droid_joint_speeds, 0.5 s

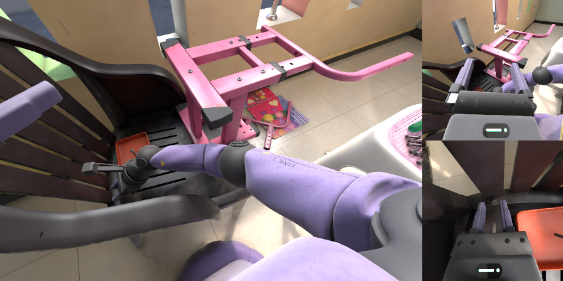R joints 70 1 -78 55 -93 36 -54, 448 153 423, 6 74 -67, 100 -8 0, 26. L joints 54 42 2 146 -106 63 1, 405 75 811, 61 -79 -8, -78 -59 -21, 68. Torso joints 7. Camera 215 -30 904, 47 -24 -85, -45 -89 1

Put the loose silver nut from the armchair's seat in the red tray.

[-0.06, -0.27, 0.11, -0.51, 0.17, -0.01, -0.42, 0.76, 0.00, 0.00, 0.00, 0.00, 0.00, 0.00, 0.00, 0.00, 0.000]
